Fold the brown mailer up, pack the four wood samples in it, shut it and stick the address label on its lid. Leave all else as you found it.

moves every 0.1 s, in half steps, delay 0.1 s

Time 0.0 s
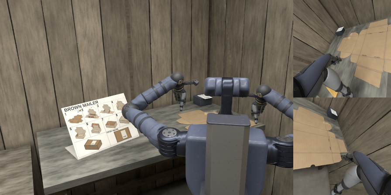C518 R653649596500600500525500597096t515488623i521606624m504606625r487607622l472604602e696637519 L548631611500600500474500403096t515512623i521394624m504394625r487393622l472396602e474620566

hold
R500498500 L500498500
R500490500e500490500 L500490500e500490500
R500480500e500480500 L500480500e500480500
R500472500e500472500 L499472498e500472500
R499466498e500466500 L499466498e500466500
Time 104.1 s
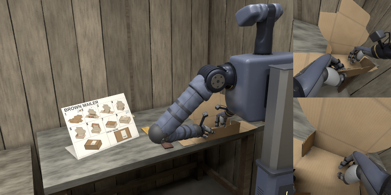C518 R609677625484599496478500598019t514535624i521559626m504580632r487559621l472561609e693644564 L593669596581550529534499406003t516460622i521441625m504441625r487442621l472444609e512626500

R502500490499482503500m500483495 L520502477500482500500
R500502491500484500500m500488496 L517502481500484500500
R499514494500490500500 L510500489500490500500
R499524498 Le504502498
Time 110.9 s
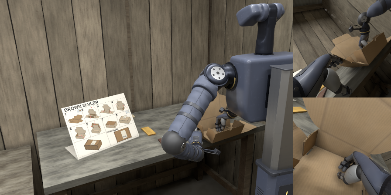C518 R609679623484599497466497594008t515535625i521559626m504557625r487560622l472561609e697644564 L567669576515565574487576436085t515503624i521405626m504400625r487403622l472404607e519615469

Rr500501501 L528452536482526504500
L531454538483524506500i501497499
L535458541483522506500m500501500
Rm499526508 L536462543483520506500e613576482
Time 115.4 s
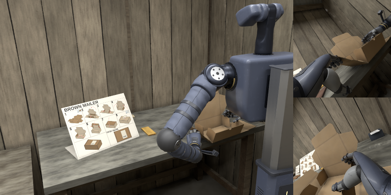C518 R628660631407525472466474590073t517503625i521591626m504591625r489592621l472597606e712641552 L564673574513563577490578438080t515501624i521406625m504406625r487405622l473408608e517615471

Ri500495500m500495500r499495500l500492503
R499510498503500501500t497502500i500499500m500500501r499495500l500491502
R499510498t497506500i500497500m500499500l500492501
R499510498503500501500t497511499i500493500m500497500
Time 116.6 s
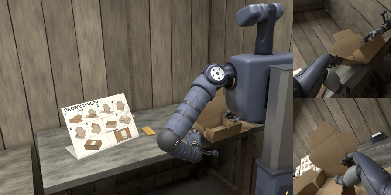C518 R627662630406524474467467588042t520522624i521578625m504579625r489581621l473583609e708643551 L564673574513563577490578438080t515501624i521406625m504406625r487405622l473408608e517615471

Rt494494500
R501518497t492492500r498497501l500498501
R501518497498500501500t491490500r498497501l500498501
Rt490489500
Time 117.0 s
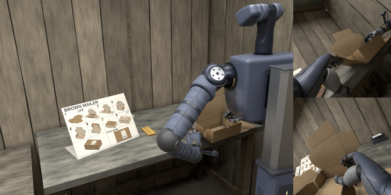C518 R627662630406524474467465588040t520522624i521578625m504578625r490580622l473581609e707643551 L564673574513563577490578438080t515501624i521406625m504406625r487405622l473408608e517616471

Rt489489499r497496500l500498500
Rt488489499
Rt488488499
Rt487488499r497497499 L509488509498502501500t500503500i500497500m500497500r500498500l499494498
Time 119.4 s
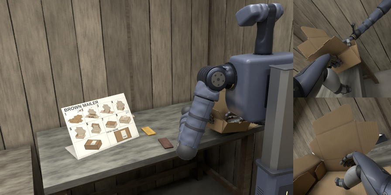C518 R628663631406524474467463587045t515517624i521577626m504577625r490579621l472579609e706643552 L586662601529593525432538437073t515498624i520409625m503411626r487408622l472407608e538643501

Rl501502500 Li502491499
Rr497490499 L508506503m502491499
R490512493r496494500 L504512500m502491499
R491506495r498502501 L497516495
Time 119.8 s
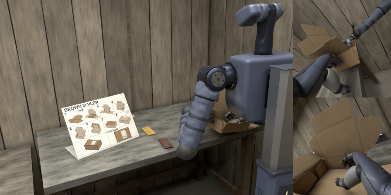C518 R627664630407524474466465587046t515517624i521577626m504577625r487567620l473580609e707643551 L585662601529593525432538437077t515498624i521407625m504406625r487408622l472407608e538643501

R490504493r500509501 L494518492
R489502492499502503500t500499500r500509501 L491518491i501496500m501497500
R489502494r500508501l500499500 L491518491m501498500
R491500495t499499500r501504500 L488516493i500499500m500501500e482492491
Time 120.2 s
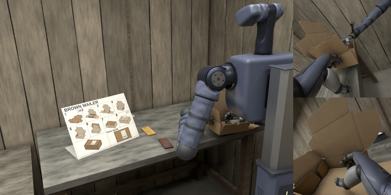C518 R626664629407524473466466588046t515516624i521577626m504578625r486575622l473580609e706643551 L584665599529593524431537438080t515498624i522403625m505403625r487408622l472407608e537642498

R490494493r502503500 L487514491501500502500i500501500m500502500
R490488493r501501500 L486514489502498499500i500504500m500502500
R490484493 L482510486504494498500i499505501m500502501
R493482494 L481508483504490498500
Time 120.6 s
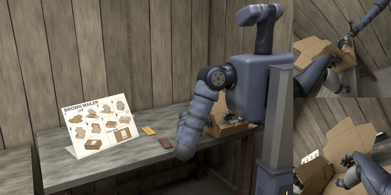C518 R624662628406523474467466588047t515516625i521577626m504578625r487578622l472580609e707644549 L580668597529592525432538437078t515498624i522405625m505406625r487408622l472407608e535640494

R496476495 L480506481505488497500i499502500m499502500
R496472497 L480506481506488495500
R496470497 L480506481506486495500i500501500
R497468499e520490504 L481506478507486497500t500505500i500495500m500495500r500495500l500495498
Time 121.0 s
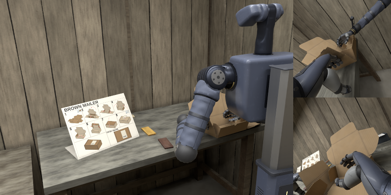C518 R623656627406523474467466588047t515516625i521577626m504578625r487578622l472580609e709643549 L576669593529590532440543433075t515498624i521408625m504408625r487408622l472407608e537637484

R497468499 L485506472507486497500m500494500
R500476500 L487508468508484494500i500497500
R499490498 L492510464510480493500m500499500
L495510460510480493500
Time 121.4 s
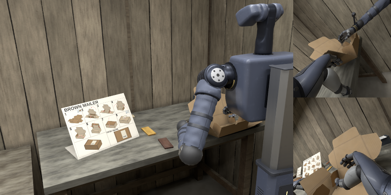C518 R623651627406523474467466588047t515516625i521577626m504578625r487578622l472580609e712641550 L572671587528587541450549429085t515503624i521403625m504403625r487403622l472403606e542633472

L494510459508480494500
R500500500 L494510459508480494500
L494512459510482493500
L495510467508484494500
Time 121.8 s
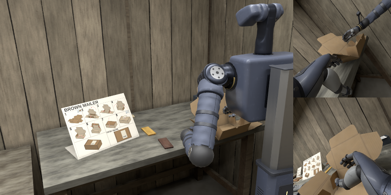C518 R623650627406523474467466588047t515516625i521577626m504578625r487578622l472580609e712641550 L571673578525582551464557426085t515503624i521403625m504403625r487403622l472403606e551626460

L497506484
hold
hold
hold
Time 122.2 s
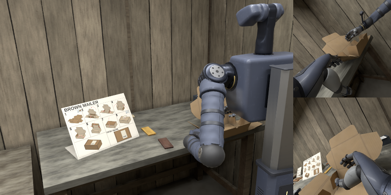C518 R623650627406523474467466588047t515516625i521577626m504578625r487578622l472580609e712641550 L571674575524580555469560426085t515503624i521403625m504403625r487403622l472403606e555625458

hold
L502498499
R501498497 L501496497
R501498497
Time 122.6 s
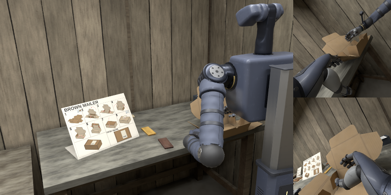C518 R623650627406523474467466588047t515516625i521577626m504578625r487578622l472580609e712641549 L571673575524580555469560426085t515503624i521403625m504403625r487403622l472403606e554625457

L501498497
hold
L500500500
hold
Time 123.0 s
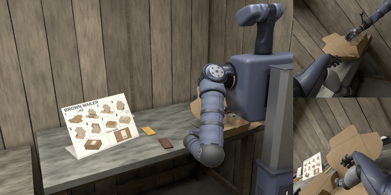C518 R623650627406523474467466588047t515516625i521577626m504578625r487578622l472580609e712641549 L571673575524580555469559426085t515503624i521403625m504403625r487403622l472403606e554625457

Re491504495
Re476512487
Re463518482
Re463516482
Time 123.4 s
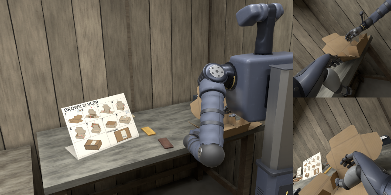C518 R623650627406523474467466588047t515516625i521577626m504578625r487578622l472580609e707643547 L571673575524580555469559426085t515503624i521403625m504403625r487403622l472403606e554625457

hold
hold
hold
R507496492504502485500t500492500i500508500m500508500r500508500l500508500
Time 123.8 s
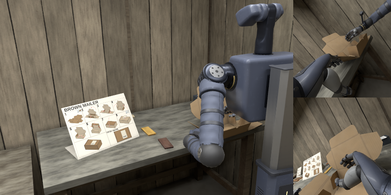C518 R623650627406523474467466588047t515516625i521577626m504578625r487578622l472580609e705644546 L571673575524580555469559426085t515503624i521403625m504403625r487403622l472403606e554625457

R514494487507502468500t500484500i500516500m500516500r500516500l500516498
R517492483507502464500t501483500i500517500m500517500r500517500l500516496
R515494484507504464500i500511499l500509497
R515494484507504464500e558466510
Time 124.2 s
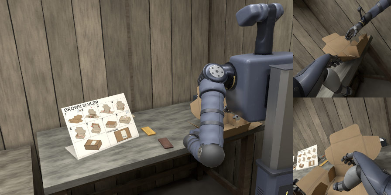C518 R626650624415548478461470587082t515498625i521595626m504595626r487596622l472597606e719638547 L571673575524580555469560426085t515503624i521403625m504403625r487403622l472403606e554625457

R512494483507502464500e547468511
R512494483507502464500e534474511
R513494485507502464500
R512498483507502464500
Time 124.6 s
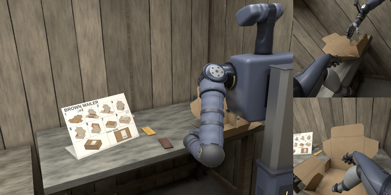C518 R630650620432571483455477586085t515497625i521597625m504596626r487597622l472598606e727632549 L571673575524580555469559426085t515503624i521403625m504403625r487403622l472403606e555625457

R513498485507504464500
R511502486506504462500
R507506488506502462500
R505512491509502463500
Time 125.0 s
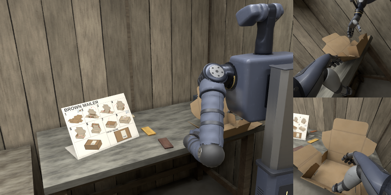C518 R633651617454588489452486587085t515497625i521597625m504596626r487597622l472598606e726632551 L571673575524580555469560426085t515503624i521403625m504403625r487403622l472403606e555625457

R503516492509502463500
R501518493507502464500
R502518495507504464500
R501520493507504464500
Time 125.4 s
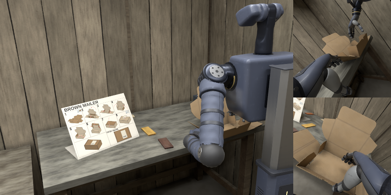C518 R635655616481598496452494587085t515497625i521597625m504596626r487597622l472598606e720636555 L571673575524580555469559426085t515503624i521403625m504403625r487403622l472403606e555625457

R501524493508502465500
R500536496506500475500
R500552500502500486500t500502500i500497500m500498500r500498500l500498501
R498558505t500505501i500496501m500499500
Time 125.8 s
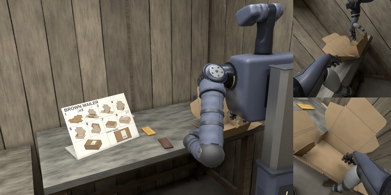C518 R636663615500600500452500588083t515498625i521596625m504596626r487597622l472597606e715638556 L571673575524580555469559426085t515503624i521403625m504403625r487403622l472403606e555625457

R494556511t500502500i500498500m500498500
R491550518500500500500t500506501i500496501
R489546518t499499500i500501500
R492538515
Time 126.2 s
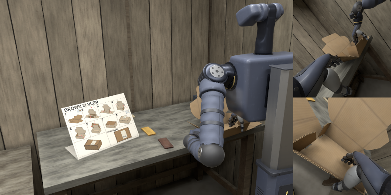C518 R634675619501600500452501588076t515502625i521592626m504594626r487595622l472596607e713640555 L571673575524580555469559426085t515503624i521403625m504403625r487403622l472403606e555625457

R495532509t500497499
R497528504
R500526500t500499499
R502522499m500502500
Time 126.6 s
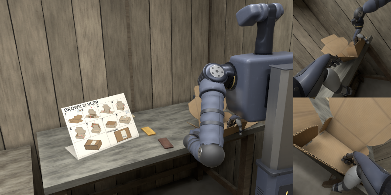C518 R633680620500600502452498588080t515498624i521594626m504593624r487595622l472596607e712640554 L571673575524580555469560426085t515503624i521403625m504403625r487403622l472403606e555625457

Rm500502501
R502520499t500501500m500502501
hold
Rt500503501i500497500m500496502r500496500l501496501
R501518502i500489500m500487501r500489500l501489502
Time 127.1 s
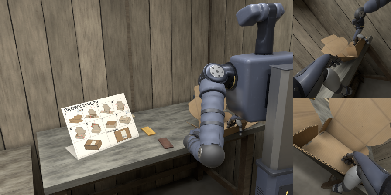C518 R633680620499600503452497588081t515498624i521594626m504593624r487595622l472595607e712640553 L571673574524580555469560426085t515503624i521403625m504403625r487403622l472403606e555625457

R500518504491500495500r500489500
R500520504t500501500i500489499m500488500r500488500l500492501
R501520502t500504500i500501500m501500500r500498500l500500501
R501520502493500494500t500509501i500501500m500502500l500502500
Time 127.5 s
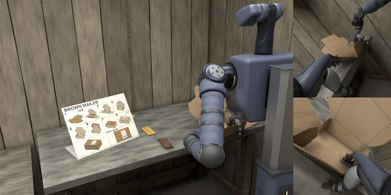C518 R632679621499600501452499588071t515498624i521583625m504585625r487581622l473583609e711641555 L571673575524580555469560426085t515503624i521403625m504403625r487403622l472403606e555625457

R500520504
R499520507494500496500
R499520507
R499522507494502496500
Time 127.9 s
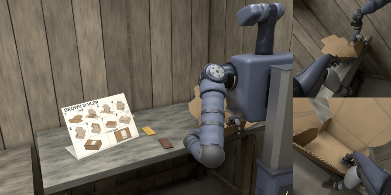C518 R632679622500600499452501588064t515505625i520582625m504586625r487583622l473586609e710641557 L571673574524580555469560426085t515503624i521403625m504403625r487403622l472403606e555625457

R499522507
R500522509496500495500
R500522509
R501522506496500495500
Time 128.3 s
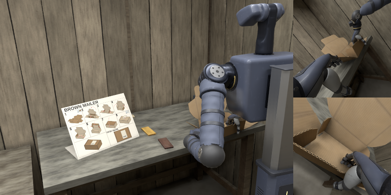C518 R631679623501600498452502588062t515506625i521579625m504586624r487583622l473586609e708641559 L571673574524580555469560426085t515503624i521403625m504403625r487403622l472403606e555625457

hold
Rt500506500i500502501m500497501r500499500l500498500
R503520501r500495500l500494500
Rt500506500i500502501m500497501r500494500l500494500
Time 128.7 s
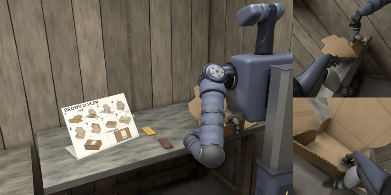C518 R631679624501600498452502587056t515509625i521577625m504584624r487583622l473584609e708641559 L571673574524580555469560426085t515503624i521403625m504403625r487403622l472403606e555625457

Rt500506499i500501500m500496500r500493500l500494500
Rt500505499i500500501m500496500r500495500l500496500
hold
L492494517
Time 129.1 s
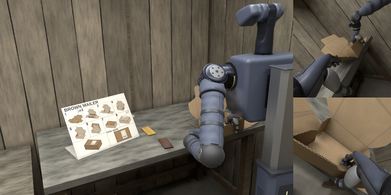C518 R630679624501600498452502588047t515516624i521574625m504580625r487575622l473577609e708641559 L571673575524580555469560426085t515503624i521403625m504403625r487403622l472403606e555625457

Rt500505499i500497500m500495500r500497500l500497500 L480486538500502500500
Rt500505500m500495500r500495500l500495500 L483476548
Ri500496500 L496470544498502501500
Rt500502500i500497500l500497500 L513464533
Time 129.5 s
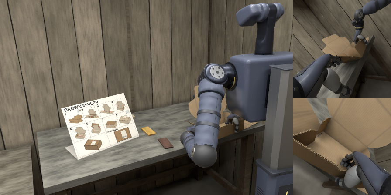C518 R630679624501600498452502588041t515518624i521574625m504574625r487571622l473573609e708641559 L568669582524580554468560426085t515503624i521403625m504403625r487403622l472403606e545628463

Rt500501500i500498501 L526458528
Rt500499500i500499501 L535460528
L539464531
Rt500499500m500501501 L543470531
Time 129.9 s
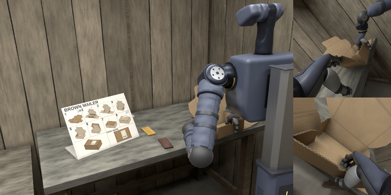C518 R630679624501600498452502588042t515517624i521574625m504574625r487570622l472571609e708641559 L574660588524581554468559426085t515503624i521404625m504403625r487403622l472403606e552633468

L546474532
Rt500499500 L547478533e539526532
L548484533500502500500i501499500e523524535
L547490535498504501500i501498500e531526543
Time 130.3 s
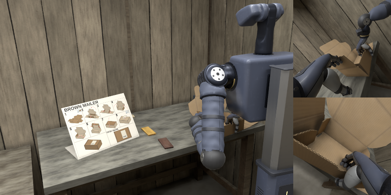C518 R630679624501600498452502588043t515516624i521574625m504574625r487570622l472571609e708641559 L584655595524581554468559426084t515503624i521404626m504403625r487403622l472403606e562639475

Ri501500500 L545496539495508503500t500498500i501500500m500502500r500501500l500501501
L539502541489514505500t500495501i500501500m500501500r500502500
L534508544482522508500t500489501i500504500m500503500
L525514544481528511500t501483501i499507501m500505500e449524594
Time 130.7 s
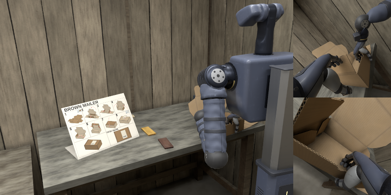C518 R631679624501600499452502588044t515516624i521574625m504575625r487570622l472571609e708641559 L593654603526585547460553426079t515500625i521407626m504404625r487404622l472404606e566646490

Rt500499500 L516522539484532512500t501486500i500506500r500503500l500502501e418514594
L512530534485532511500t500506499i500498499m500501500e429506589
L510534535487530510500i500496499
L506524526490522507500i500495499
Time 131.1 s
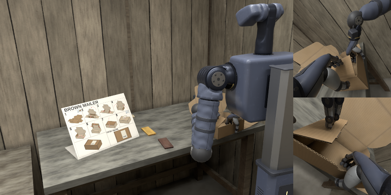C518 R630679624501600499452502588044t515515624i521574625m504574625r487570622l472571609e708641559 L597659610527591530438540432067t516491625i521411626m504408625r487407622l472406607e551648510

L503512512i500496499
Li500499500
Lt500501500i500501501
L501504502498500501500t500498500i500504501m500502501r500501500l500501501
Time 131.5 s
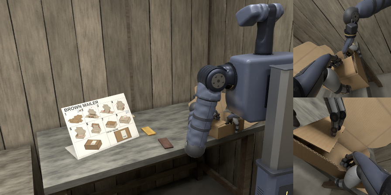C518 R631679624501600499452502588045t515515624i521574625m504574625r487570622l472571609e708641559 L597661612527593525433537436075t515498624i521407625m504408625r487407622l472406607e550647513

L502512508495508504500t500495500m500502500r500504500l500503501
L501524517493518508500t500485500i500508500m500504500r500506500l500505502
L500528518492518511500t501477499i500512500m501506500r500506500l500505501
L499526512490512511500t502468495i499518499m500510500r500506500l500506501
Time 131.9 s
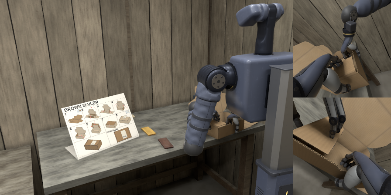C518 R631679624501600499452502588045t515514624i521574625m504575625r487570622l472571609e708641559 L597663614526594521426533441060t515488625i521413626m504412624r487412622l472410609e547647520

L499530507488508512500t502472493i499520498m500513500r500508500l500508500
Ri500499500 L500536504487506515500t501473492i499521497m500514500r500508500l500507500
Rt500501500i500502500m500502500r500509500l500509500 L500542504486506518500t501475493r500506500l500505500
L501548506483506519500
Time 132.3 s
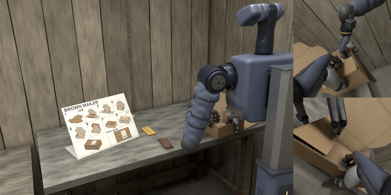C518 R631679624501600499452502588046t515515624i521575625m504576625r487570622l472571609e708641559 L597663615522596517421528445052t517481624i521414625m504414623r487419622l472420609e546646524

L497554504481504520500t500472492i500522498m500513500
Ri500501500 L495560503481502520500t500469491i500523497m500514500r500505500l500503500
Ri500501501 L494564501480502523500
Rm500500501 L493568499478500524500
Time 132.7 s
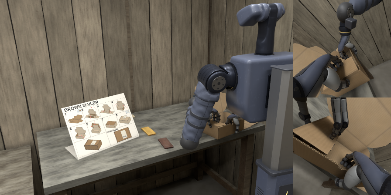C518 R631679623501600499452502588047t515515624i521578625m504578625r487578622l472580609e708641559 L597663615519597514419523447052t518482625i521415625m504415623r487421621l472423610e545645528

L493568499479500521500i500524498m501515501r500505500
R501506511498500501500 L499506512498500501500
hold
R499506507 Lt500469490i500521497m500514498r500504500l500503500
